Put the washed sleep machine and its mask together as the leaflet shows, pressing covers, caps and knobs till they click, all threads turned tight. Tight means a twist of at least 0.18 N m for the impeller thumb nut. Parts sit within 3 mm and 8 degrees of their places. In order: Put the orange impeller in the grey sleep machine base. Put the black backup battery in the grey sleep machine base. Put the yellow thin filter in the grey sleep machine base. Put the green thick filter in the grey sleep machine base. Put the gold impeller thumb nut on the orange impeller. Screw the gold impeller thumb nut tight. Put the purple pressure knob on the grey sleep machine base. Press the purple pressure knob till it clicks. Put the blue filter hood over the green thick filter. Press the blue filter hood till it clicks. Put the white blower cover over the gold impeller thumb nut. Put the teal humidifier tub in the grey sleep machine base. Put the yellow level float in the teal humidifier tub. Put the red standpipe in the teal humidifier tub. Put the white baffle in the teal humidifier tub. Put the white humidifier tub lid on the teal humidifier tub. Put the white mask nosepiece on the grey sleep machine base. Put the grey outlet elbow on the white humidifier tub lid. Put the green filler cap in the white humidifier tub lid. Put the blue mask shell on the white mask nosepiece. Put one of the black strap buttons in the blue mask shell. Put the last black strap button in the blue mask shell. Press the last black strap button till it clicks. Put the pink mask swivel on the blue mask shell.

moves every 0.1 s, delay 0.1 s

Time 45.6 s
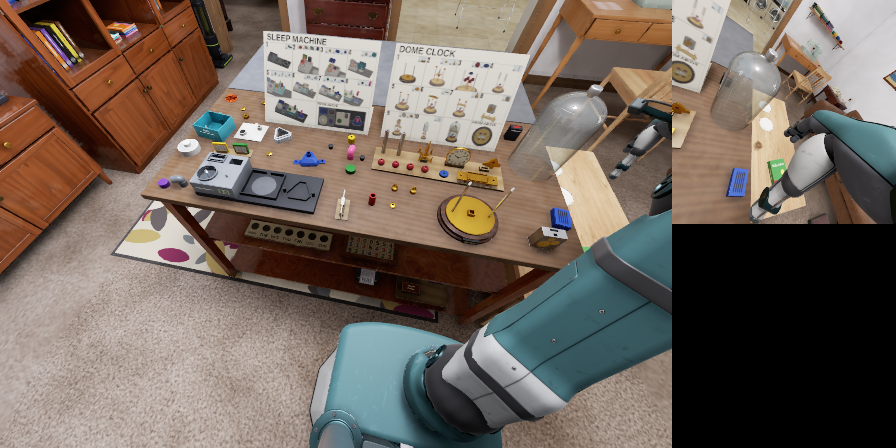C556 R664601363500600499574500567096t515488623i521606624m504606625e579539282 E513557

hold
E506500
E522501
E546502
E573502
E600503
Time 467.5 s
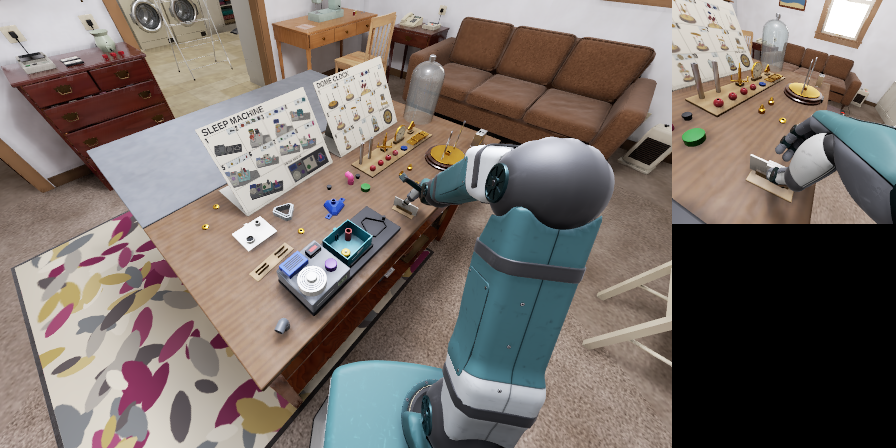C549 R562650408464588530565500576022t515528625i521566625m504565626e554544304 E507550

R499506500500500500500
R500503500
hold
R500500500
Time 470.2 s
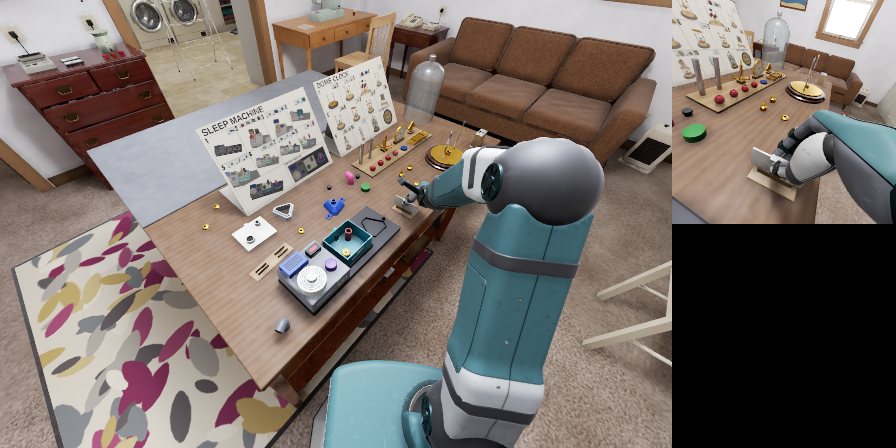C549 R561651408464588530565500576005t516537625i521556625m505556626e554545305 E507550

R484480507499496500500
R472481511500494500500
R461485513500493500500
R455487515500492500500
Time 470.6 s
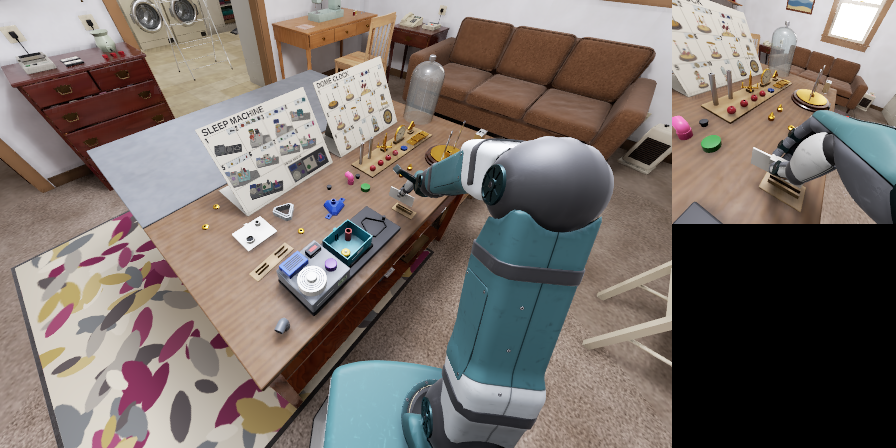C549 R554643411463589528561500580005t516537625i521556625m505556626e552543302 E507550

R451488514500491500500
R449489512500491500500
R447489511500491500500
R446489509500491500500
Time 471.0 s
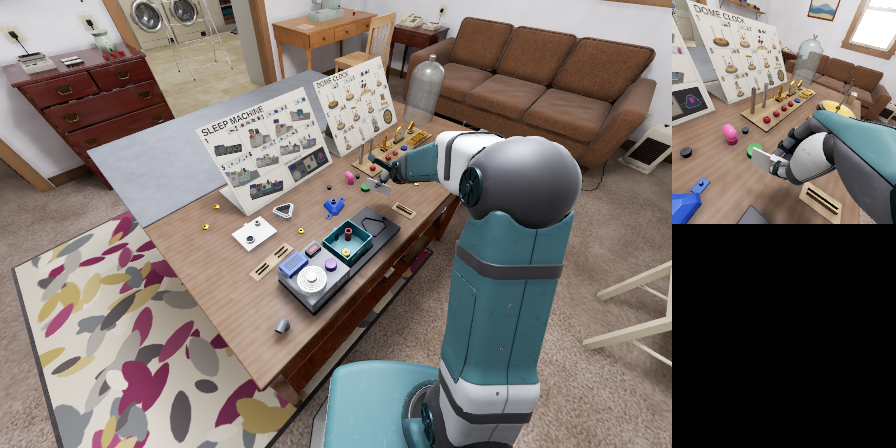C549 R534637417460589523550500587005t516537625i521556625m505556626e546544304 E507550

R445489507500491500500
R445489504500491501500
R444489503501491501500
R443489501501490500500
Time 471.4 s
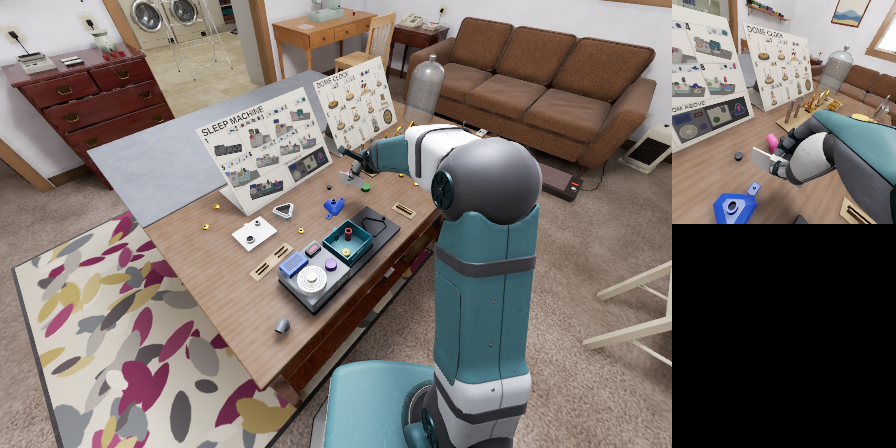C549 R511633420457589517537500593005t516537625i521556625m505556626e540546306 E507550

R443489498500490500500
R443488496500491501500
R443488494500491501500
R442489492500491500500
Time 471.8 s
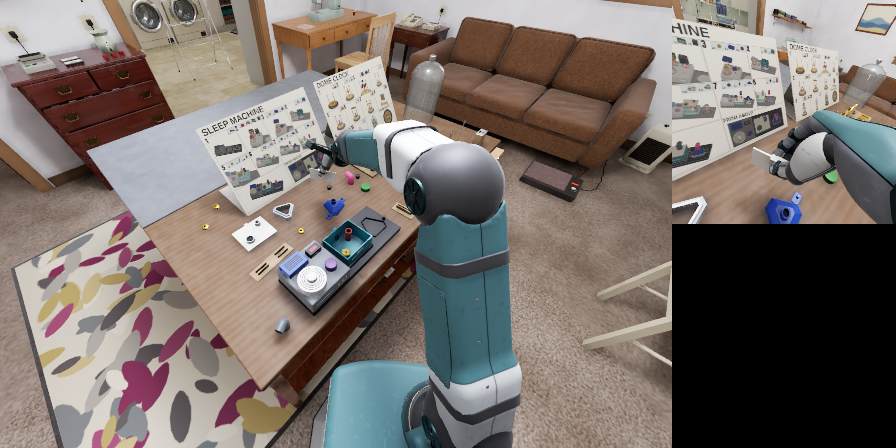C549 R487628419455589511524500597005t516537625i521556625m505556626e532548307 E507550

R442489490500491500500
R442489488500491501500
R441489486500491501500
R441489483500490500500
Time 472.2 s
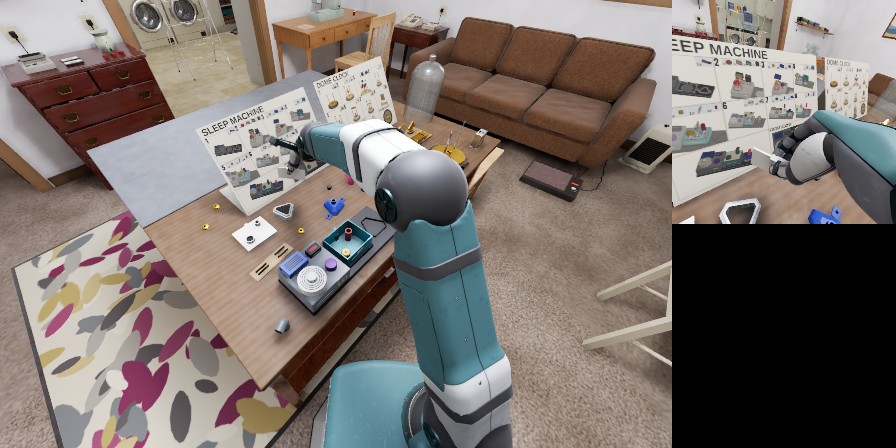C549 R463623415454589504510500599005t516537625i521556625m505556626e524551308 E507550

R442489481500490500500
R445489479501491501500
R449490479500492501500
R459492482500493501500
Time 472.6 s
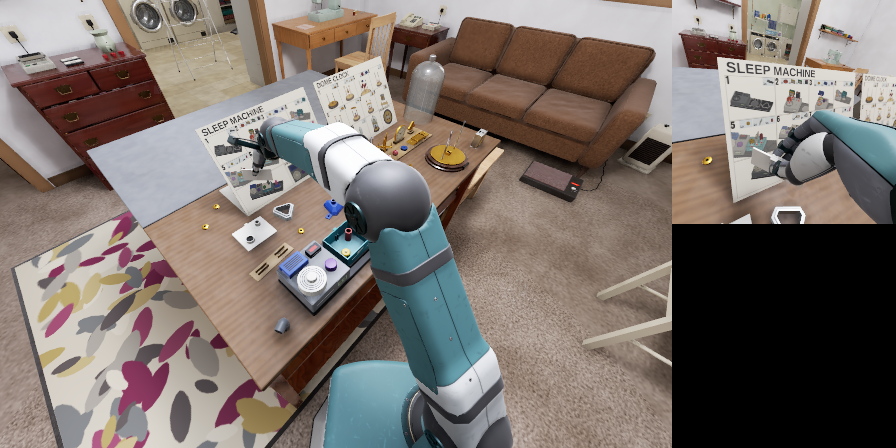C549 R439618407454589498496500600005t516537625i521556625m505556626e515554308 E507550

R471494487500495501500
R483496491
hold
R498500498
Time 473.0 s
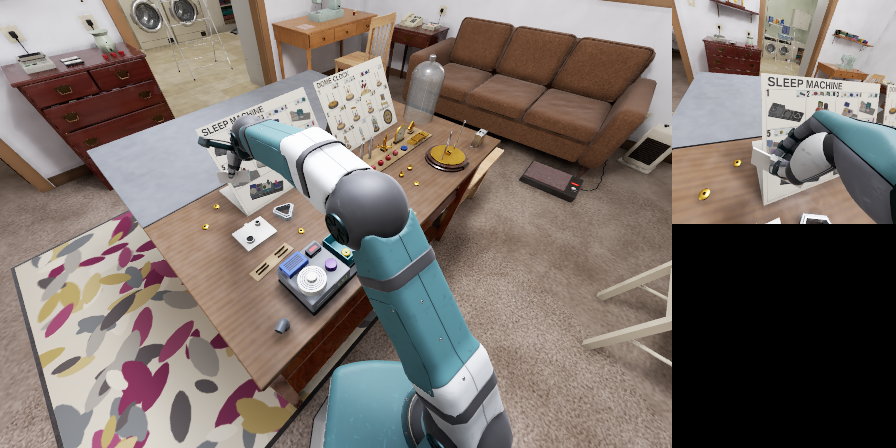C549 R426616402454589495489500599005t516537625i521556625m505556626e510557307 E507550

hold
hold
R500500500 B499500498
B496500492
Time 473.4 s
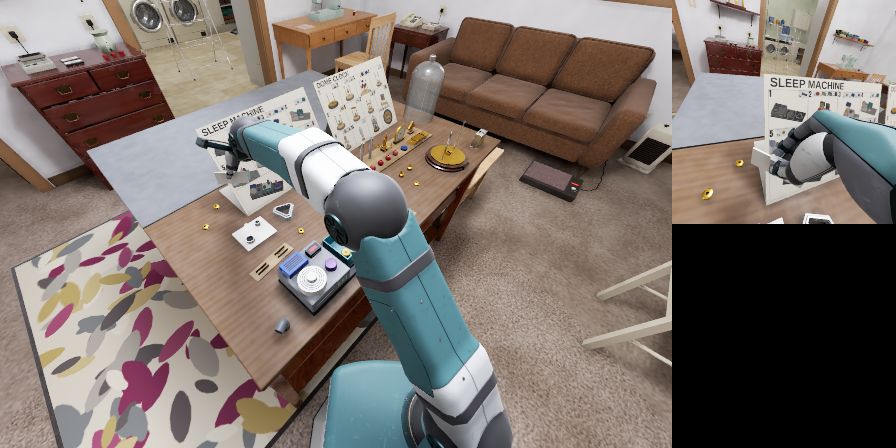C549 R425616401453588495489500599005t516537625i521556625m505556626e510557307 E507550

B492500482
B488500472
R501499501 B484501463
B481501454
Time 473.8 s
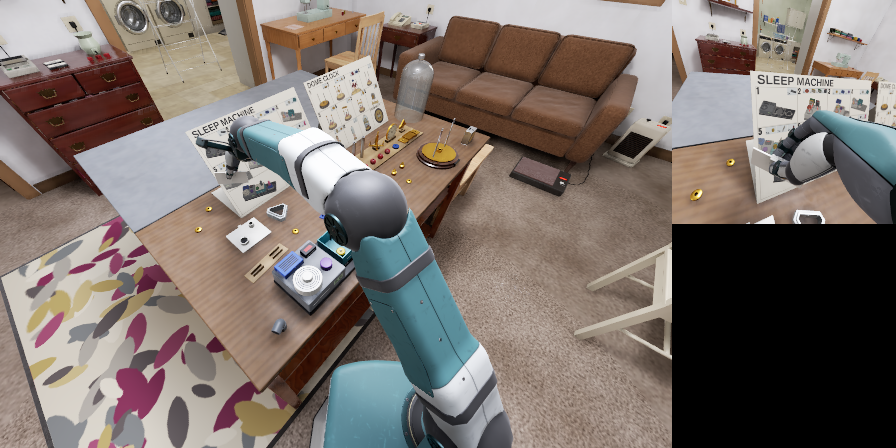C549 R425616401453588495489500599005t516537625i521556625m505556626e510557307 E507550

R501500500 B477501447
R501500500 B474501440
B471502433
B469502428
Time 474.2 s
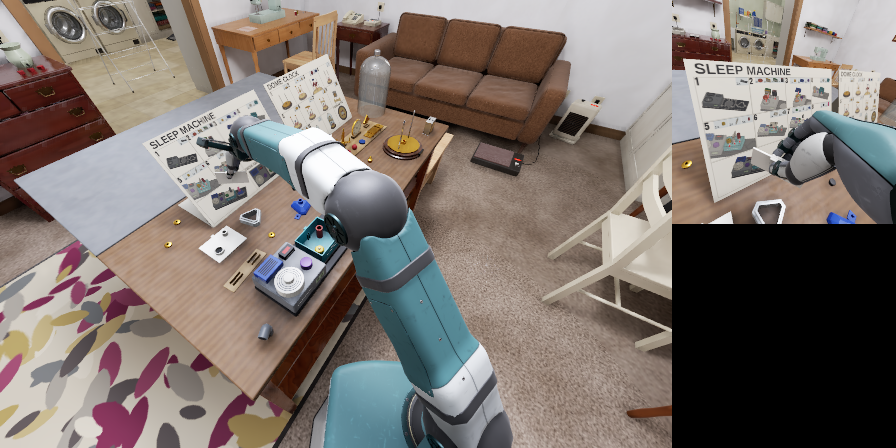C549 R426616402454588495489500599005t516537625i521556625m505556626e510557307 E507550

R501500500t503518493m500492496 B468502425
B466503422
R501500501500500500500 B465503419
B465503420
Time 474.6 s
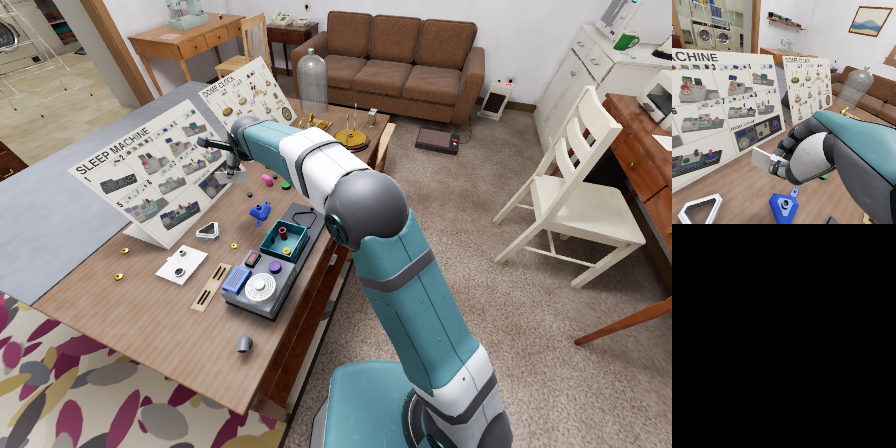C549 R426616402454588495489500599004t516537624i522556625m504556626e510557307 E507550

B465503421
B465503421
B466503424
B468503428
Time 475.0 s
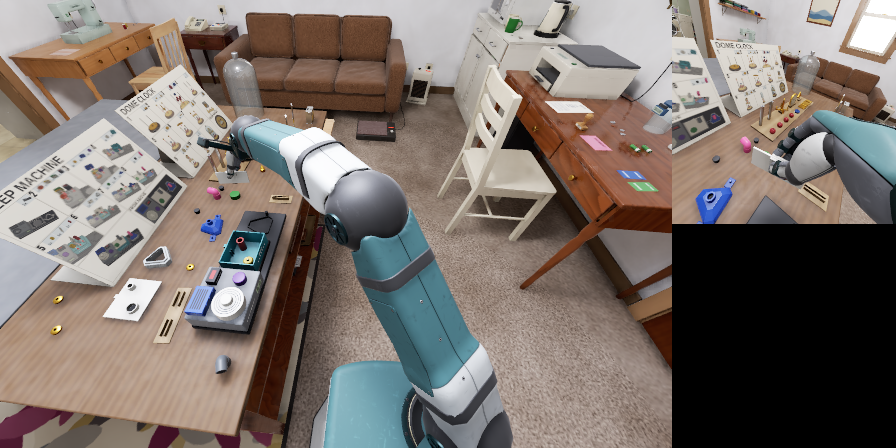C549 R426616402454588495489500599004t516537624i522556625m504556626e510557307 E507550

R500500500 B471502433
B473502438
B475502444
R500500500 B479502451
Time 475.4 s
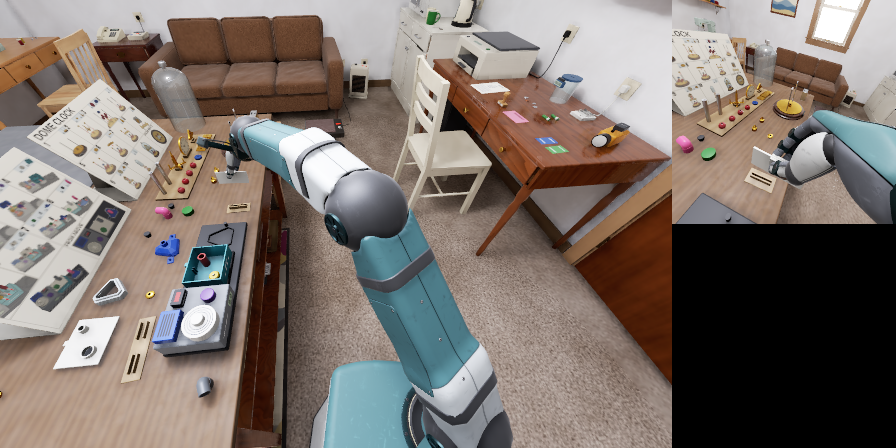C549 R426616402453588495489500599004t516537624i522556625m504556626e510557307 E507550

B483501460
B486501469
R500500500 B490501477
R500499499 B494501485
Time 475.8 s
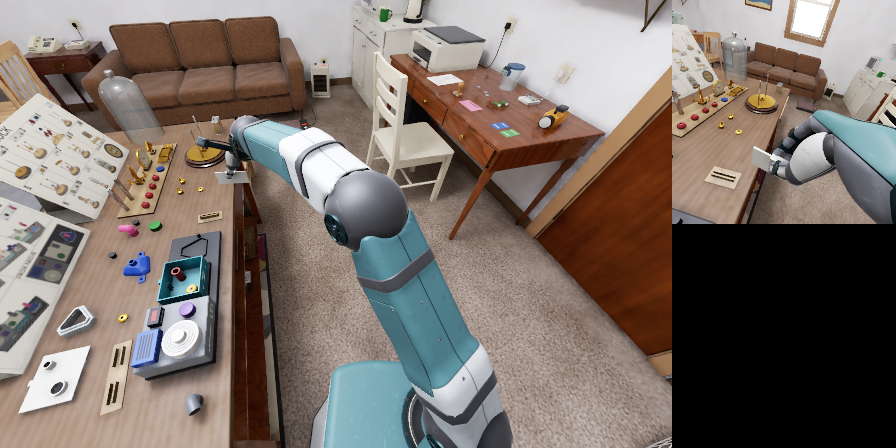C549 R426616401453588495489500599004t516537624i522556625m504556626e510557307 E507550

R499500500 B496501495
B490501509
B477500527
R499498497 B463499546
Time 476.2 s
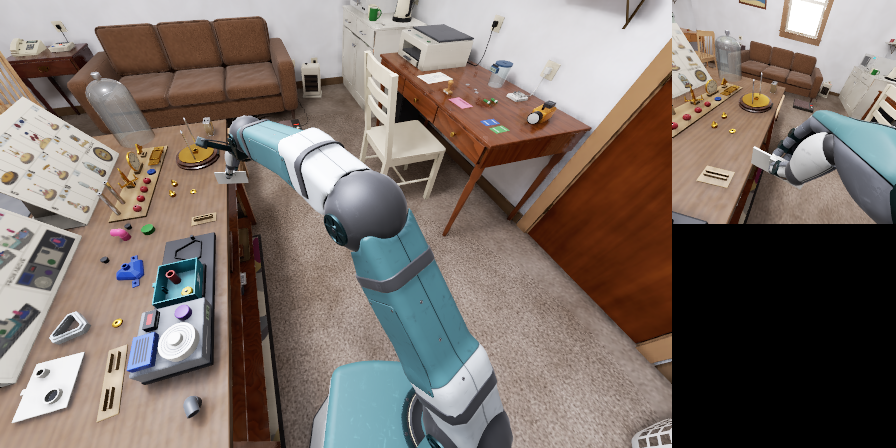C549 R425616401453588494489500599004t516537624i522556625m504556626e510557306 E507550

R498498496501499499500 B451498561
B444497569
R501499499 B441496573
B442496571
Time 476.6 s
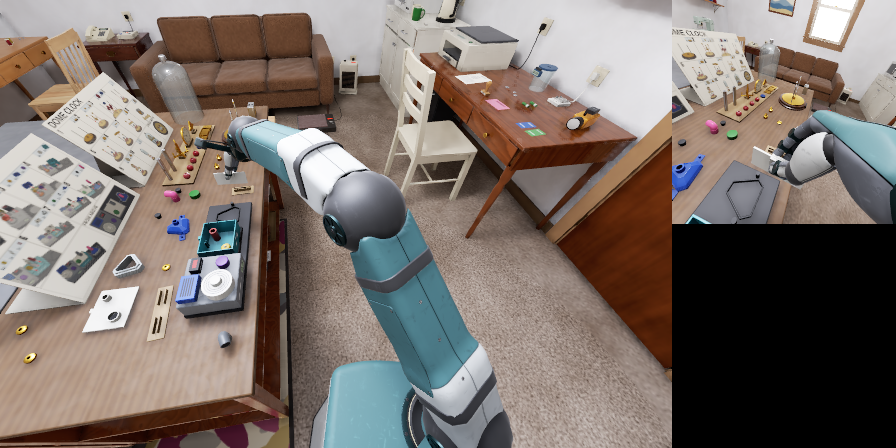C549 R425616401454589494488500599004t516537624i522556625m504556626e510557307 E507550

B447496564
B456497553
Rt501518493i499489496m500493497 B469498537
R501501502 B484499519
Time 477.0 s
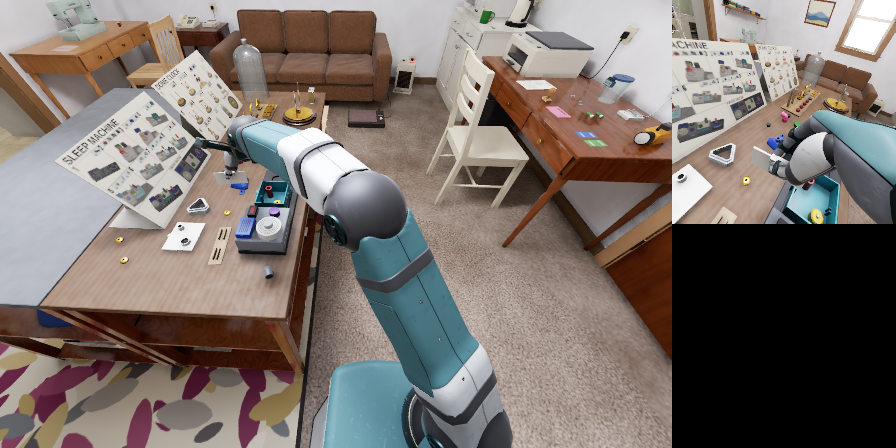C549 R425615401454589495488500599004t516537624i522556625m504556626e510557308 E507550

R502501503
hold
R500500500
hold
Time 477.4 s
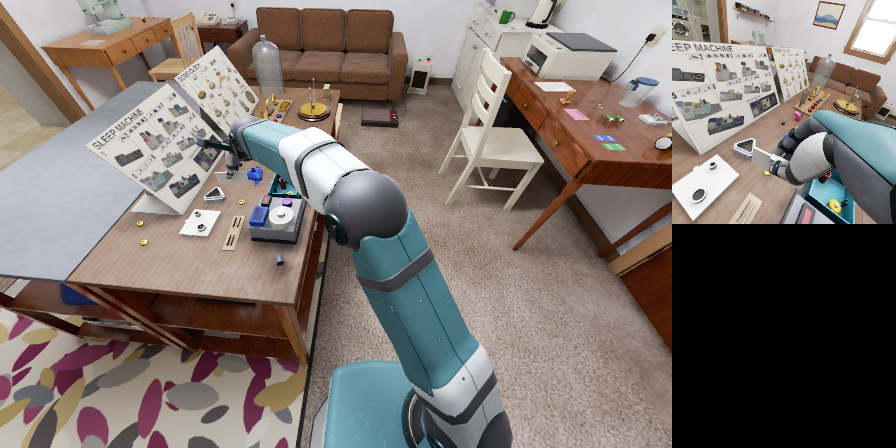C549 R425616401454589495488500599004t516537624i522557626m504556626e510557307 E507550

hold
R501500501 B500500500
R506503505500501500500
R513507510500502500500
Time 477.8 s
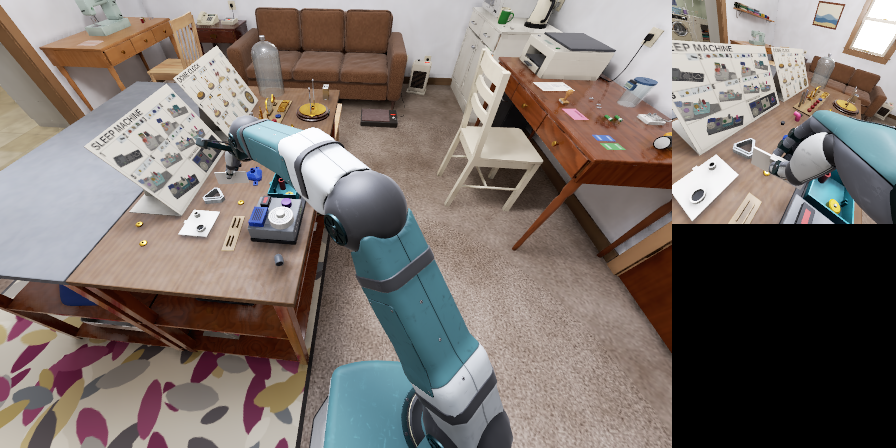C549 R425616401454589495488500599004t516537624i522557626m504556626e510557307 E507550

R523512518500504500500
R532517525500507500500
R540520530500508501500
R544522532500508500500
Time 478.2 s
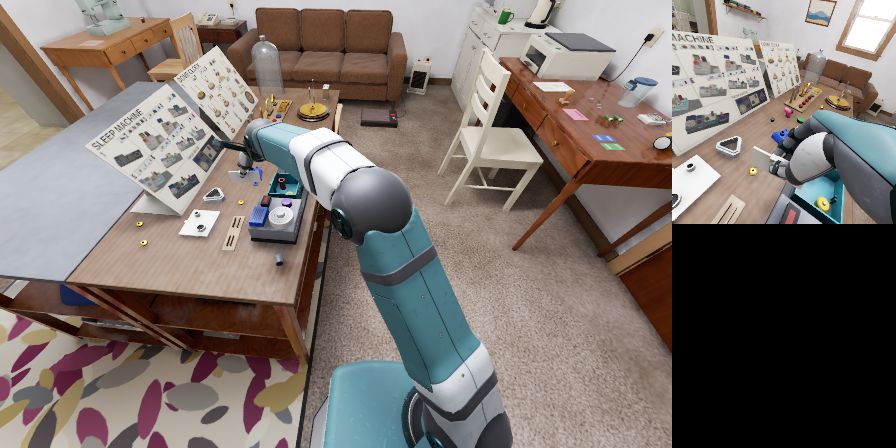C549 R434621409454589498494500600004t516537624i522557626m504556626e513558310 E507550

R544522530500508500500
R540519526500507500500
R532514518501506500500
R522509511
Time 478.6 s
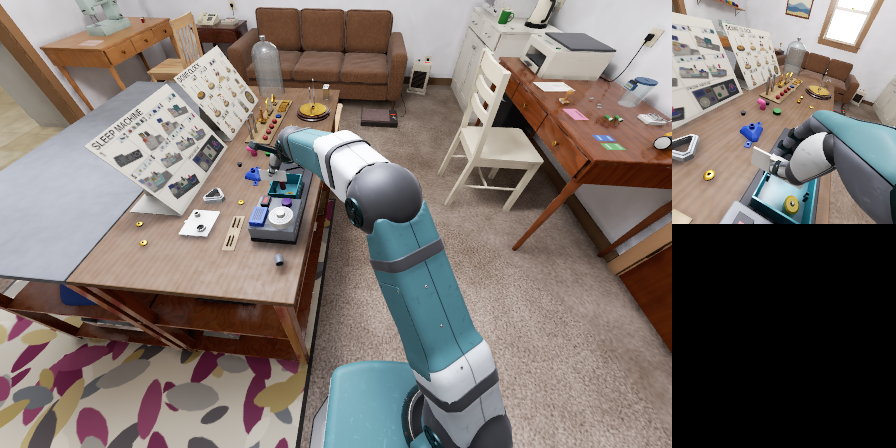C549 R452630421454589503506500600004t516537624i522557626m504556626e518560316 E507550

R511504506500502500500
hold
hold
R501500500
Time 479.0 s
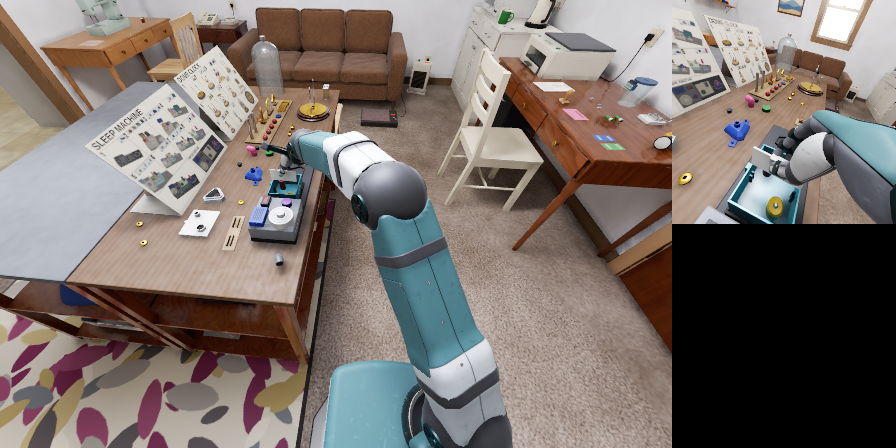C549 R457632424454588505510500600004t516537624i522557626m504556626e519561317 E507550

hold
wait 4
R500502500502499499500
R499505500503498499500
R499508500504497499500t500517494
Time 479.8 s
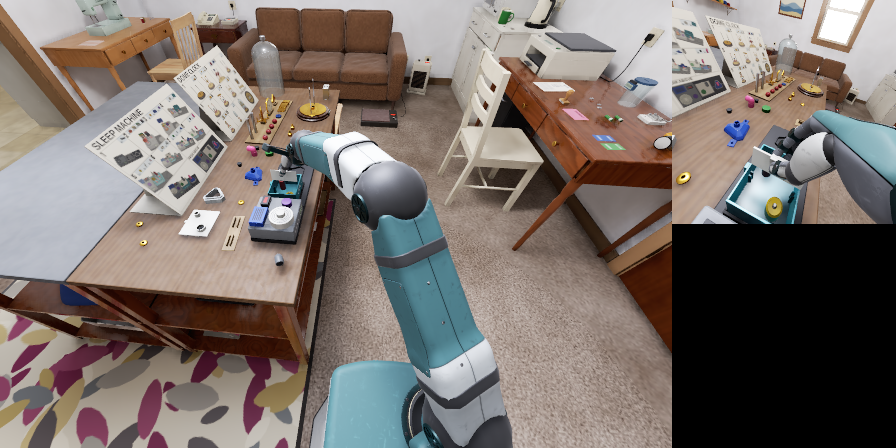C549 R457633425454589506508498600004t516537624i522557626m504556626e519561317 E507550

R499510499504497499500
R500509499503498499500
R500507500
R500505500
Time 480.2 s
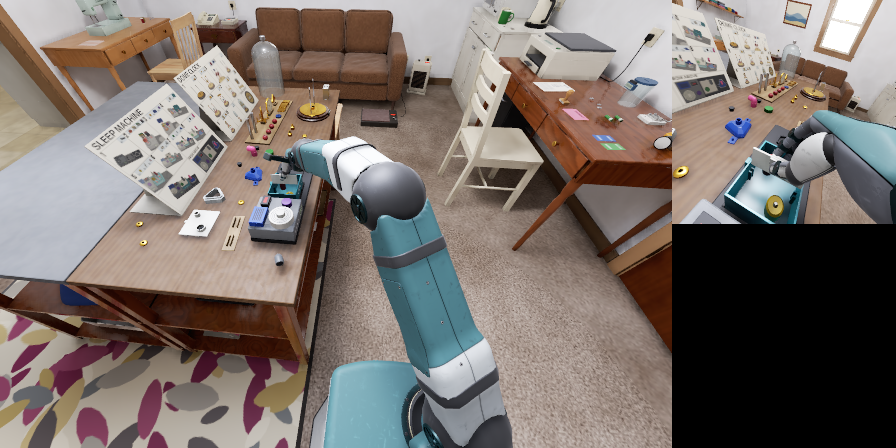C549 R457637424455589508505493600005t515537624i522556626m504556626e519561318 E507550

R500503500
hold
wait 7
R500502500
R500503500
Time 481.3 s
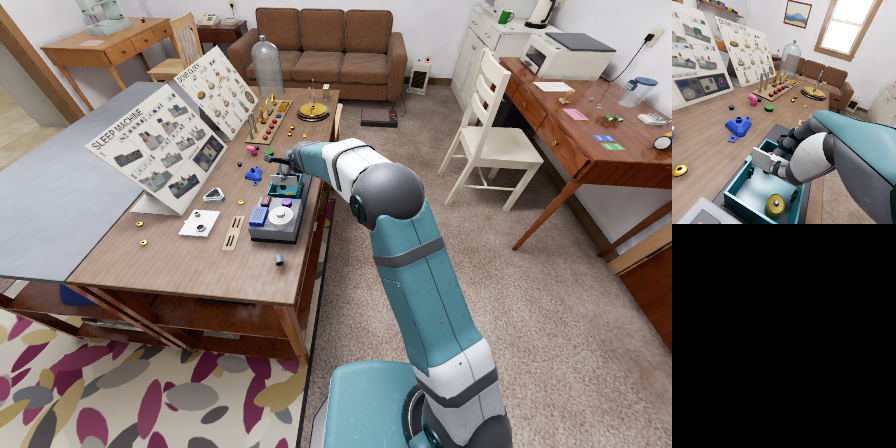C549 R457638424455589508505493600005t515537624i522556626m504556626e519562318 E507550

R500505500499501501500
R501507500498502501500
R501508500
R500507501499501500500
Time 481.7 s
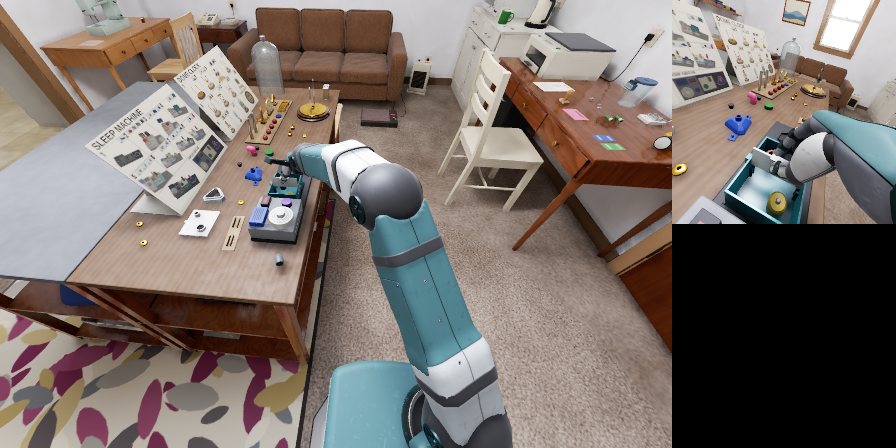C549 R457640424454589508506495600005t515537624i522556626m504556626e519563319 E507550

R500506500
R500505500
R500503500
R500502500
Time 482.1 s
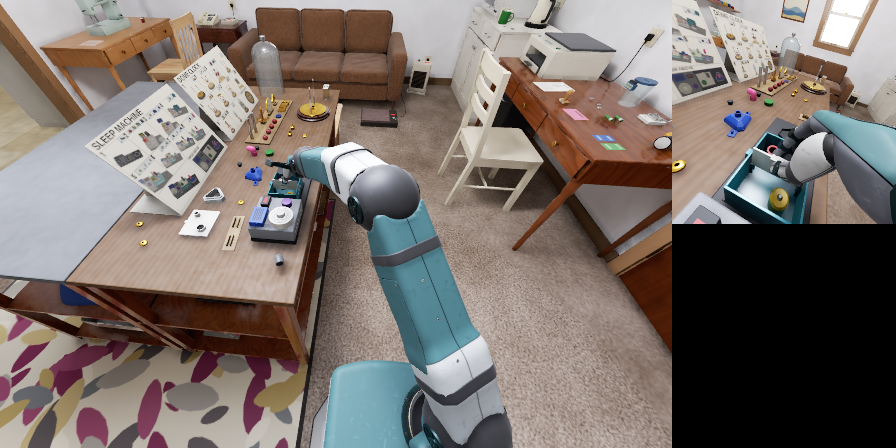C549 R457643425454589507507496600005t515537624i522556626m504556626e518564319 E507550

hold
hold
hold
R500501500
R500503500
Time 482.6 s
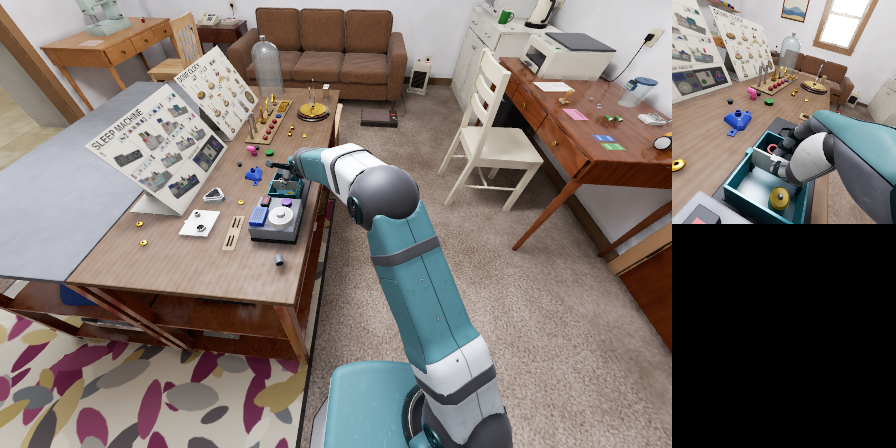C549 R457644425454589507507496600005t515537624i522556626m504556626e518564320 E507550

R500506500500500500500
R501508500
R501507500
R500505500
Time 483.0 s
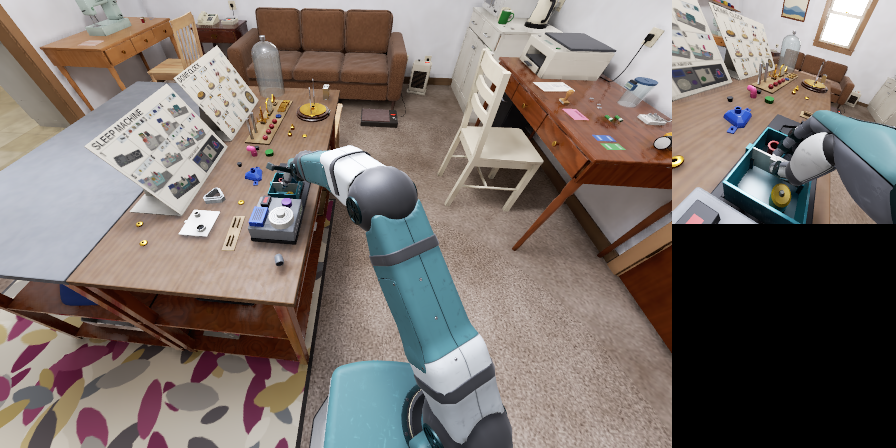C549 R457646425454589507507496600005t515537624i522556626m504556626e518565320 E507550

hold
hold
hold
Rt501509497i499494498m500496498
Rt499500500i500499500m500499500
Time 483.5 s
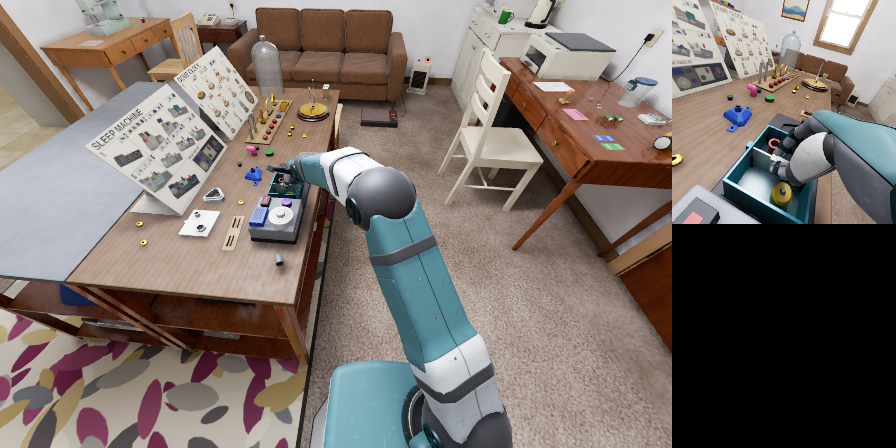C549 R457647425454589507507496600005t515537624i522556626m504556626e518565321 E507550

Rt500498500i500502500m500502500
Rt500496500i500504500m500504500
Rt500496500i500505500m500505500
hold
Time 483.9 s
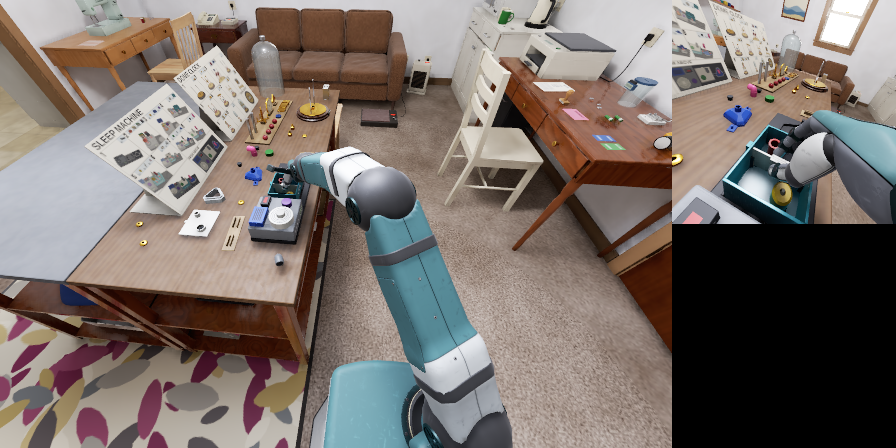C549 R457647425454589507507496600011t515533625i521559626m504559626e518565321 E507550

Rt500499500i500502500m500503500
hold
hold
R500498500
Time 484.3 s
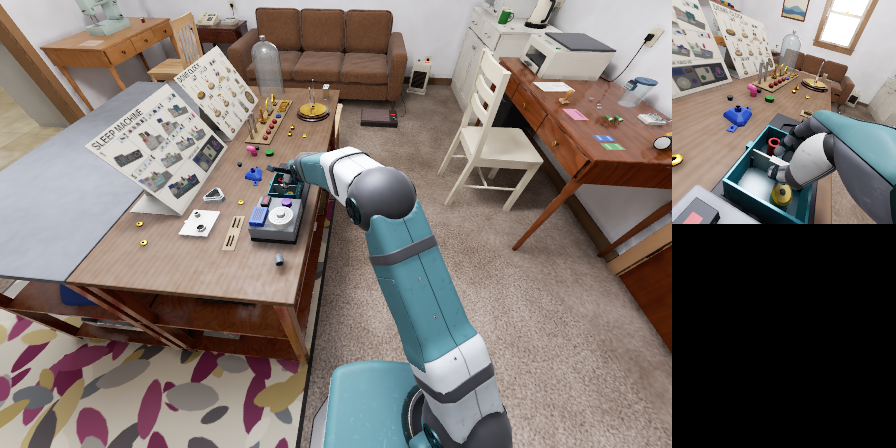C549 R457647425454589507507496600016t515531625i521562626m504563626e518565321 E507550

R500495500m500499500
R500489500
R501484500
R501480500
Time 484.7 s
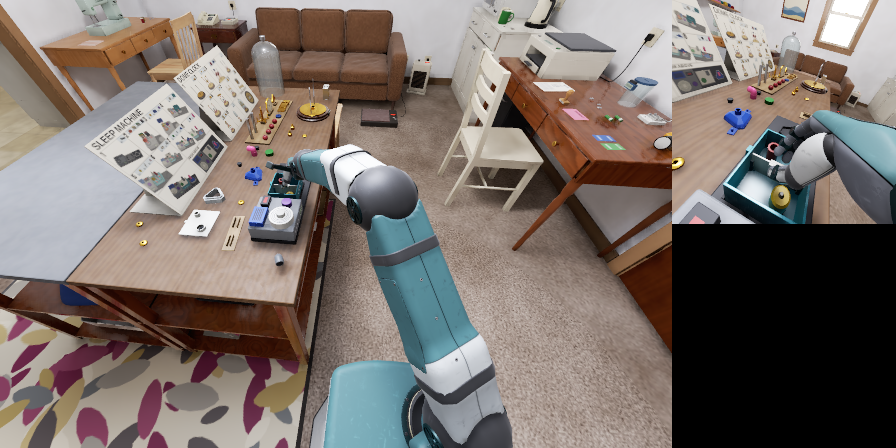C549 R457644425454589507507495600016t515531625i521562626m504562626e518565320 E507550

R500481500
R500484500
R500490499
hold
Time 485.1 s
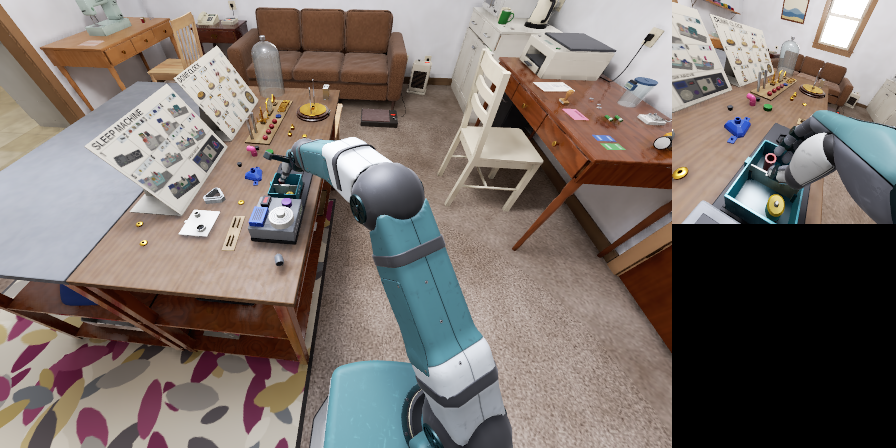C549 R457637425454589507507495600016t515531625i521562626m504562626e519562318 E507550

R500499500
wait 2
Rt500499500i500502500m500501499
Rt500490502i500513502m500507501
Rt500475502i501528502m501522502
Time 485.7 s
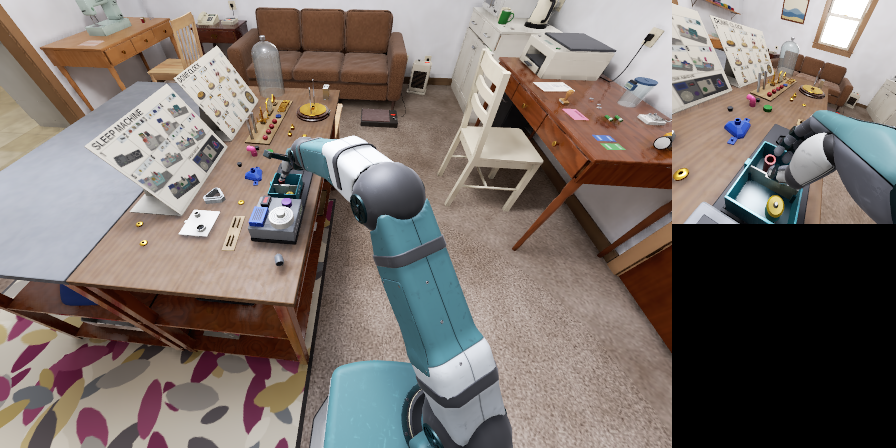C549 R457636425454589507507496600016t515531625i521562626m504562626e519561318 E507550

Rt500465500i502534500m502534502
Rt500467497i502530497m502535499
Rt500479496m502524497
hold
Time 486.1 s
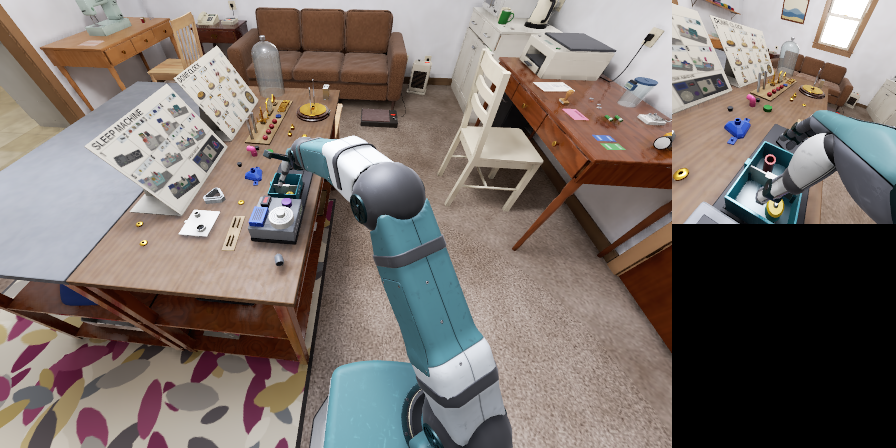C549 R457636425454589507507496600084t515498626i523599627m505595628e519561318 E507550

hold
hold
hold
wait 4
R500497493500498498500t500504501i500498500m500497500
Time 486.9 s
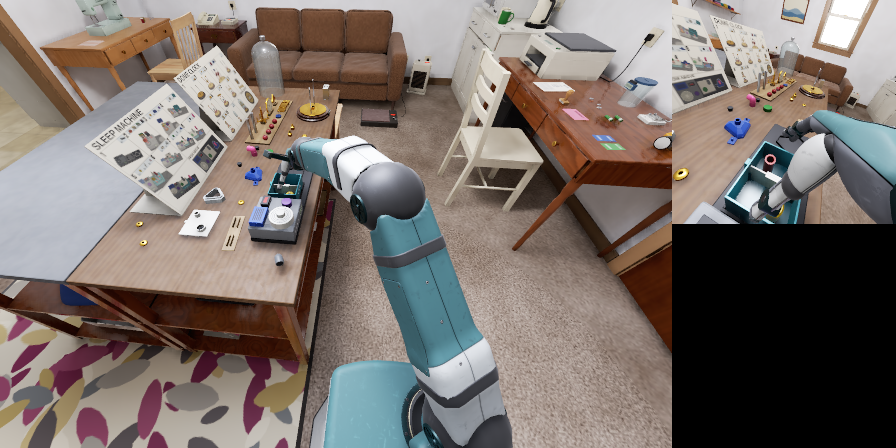C549 R457636425454589507507496600096t515488623i524604625m506606625e519561318 E507550

R501494484501496496500t500517501i500488500m500488500
R502490471502492494500t500516501i500489500m500488500
R503487461503489491500t500513500i500492499m500488500
R504483453503486489500t500512500i500491499m500488500
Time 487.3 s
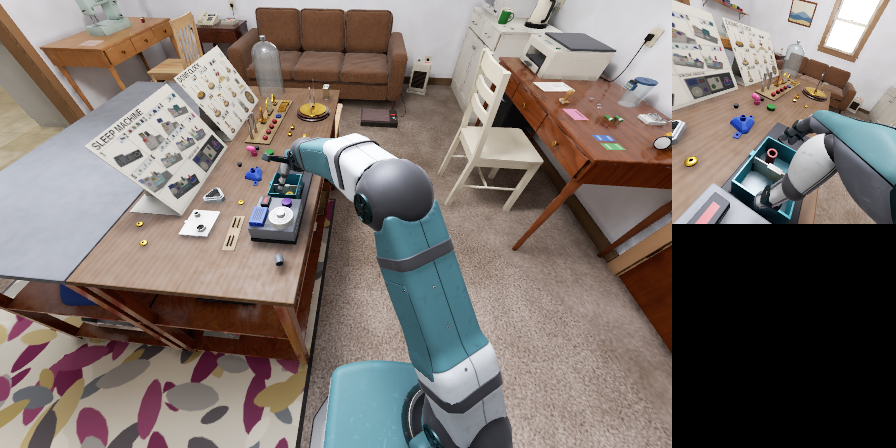C549 R458634418459591506500494600078t515502625i523593626m506597625e520556313 E507550

R506481448503484488500t500514500i500488500m500488500
R508480446503484487500t500514500i500488500m500488500
R509481446503483487500t500511500i500488500m500488500
R510485446503483487500t500509500i500488500m500488500
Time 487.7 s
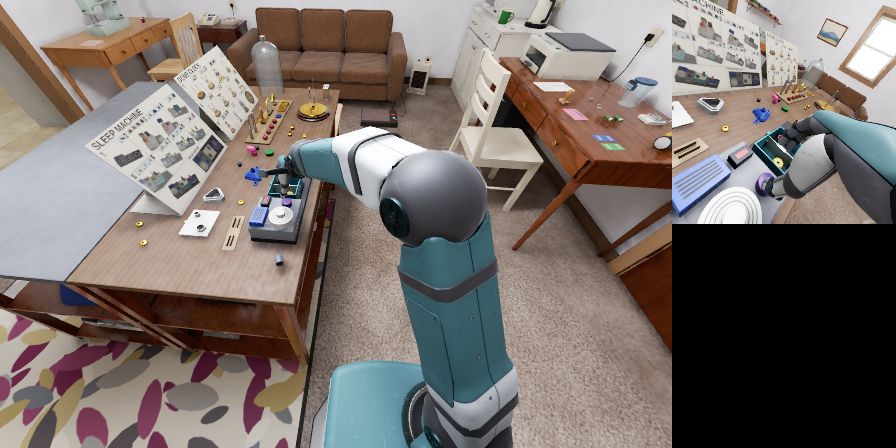C549 R461626397473596504477490597050t515517624i523581625m506582625e526544298 E507550

R511490446503482487500t500498500i500499500m500499500
R514496446504482487500t501505499i500497499m500497499
R516501445504481487500t500500499i500499500m500499500
R517505445504481487500t501507498i500494499m500494499
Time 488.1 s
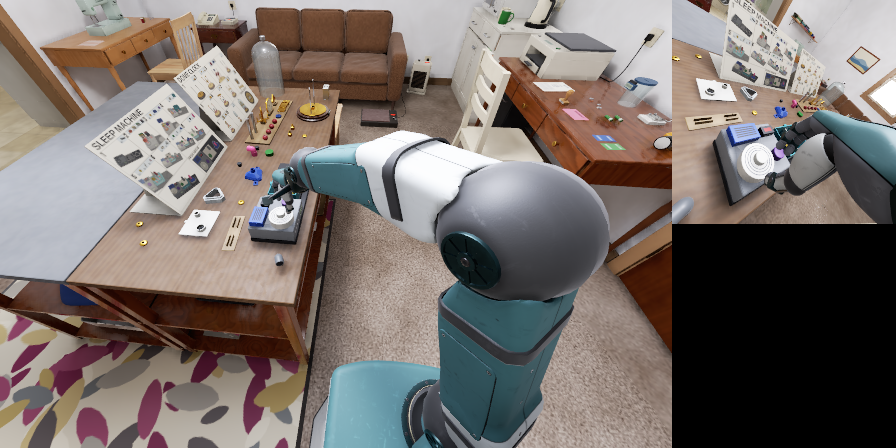C549 R468622374491599506451490587037t515522624i523573625m506575625e534535281 E507550

R518506447504481487500t501511498i500493499m500493499
R518506451504482488500t500499501i500501500m500500501
R517505458503484490500t500503500i500499500m500498500
R513504469502489492500t499494502i500503501m500501501
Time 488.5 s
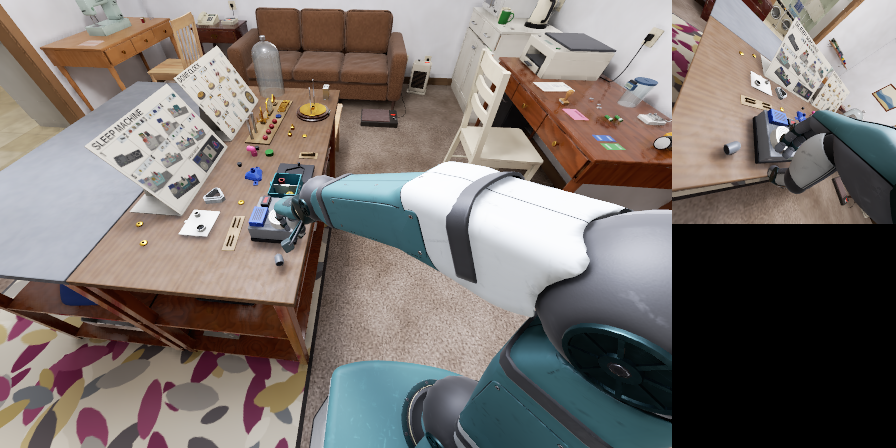C549 R477624352506599513428495569022t516530623i523567624m506568624e543532265 E507550

R509503480501493495500t500503499i500498500m500497499
R504502490500496497500t499497501i500500501m500500501
hold
Rm500501500
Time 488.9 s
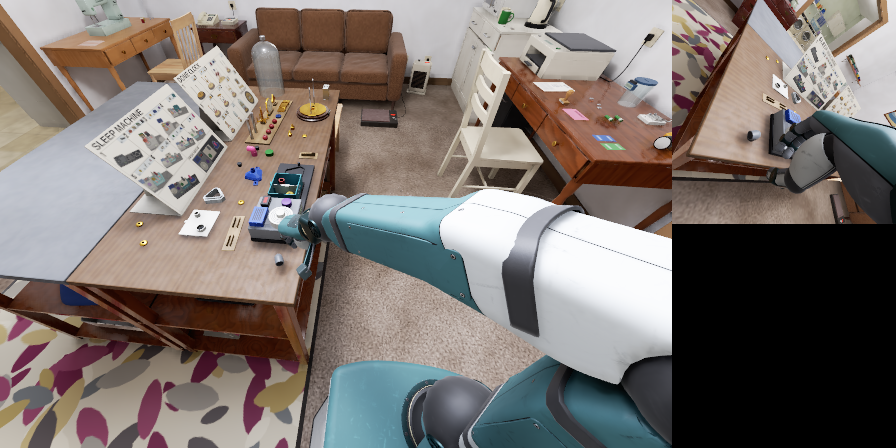C549 R481626343512598517420500560024t515528624i523568625m506568625e548531259 E507550

hold
hold
B505500494
B515500482
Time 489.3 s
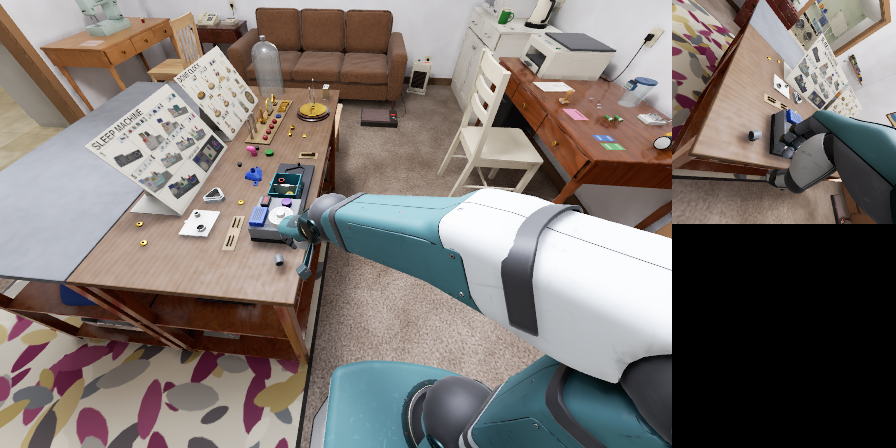C549 R481626343512598516420500560028t515526625i523568626m506568625e548531259 E507550

B526499469
B536499457
R500500501 B544498448
R501500501 B551497439
